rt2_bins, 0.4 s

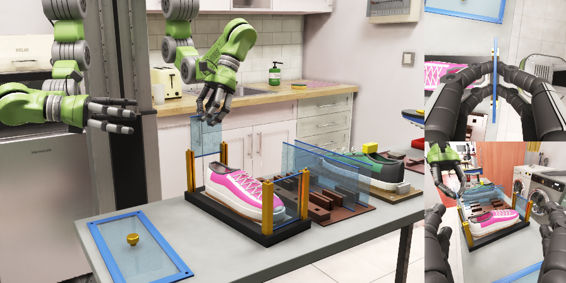R 559 -160 272, 34 93 -15, 94 -35 0, 126, tips 19 -74 147, 18 74 147, -18 74 147, -18 -74 147. L 503 72 225, 7 -48 -87, -99 -13 -1, 0, tips 18 6 146, 18 -7 145, -18 -7 146, -18 6 146. Base. Camera 1422 -411 448, -85 46 -27, 48 88 -2

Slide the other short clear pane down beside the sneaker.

0 128 128 128 128 128 128 0 128 128 128 128 128 128 128 128 128 128 128 128 129 128 82 129 128 128 255 128 128 128 128 128 128 128 128 128 128 128 128 128 128 128
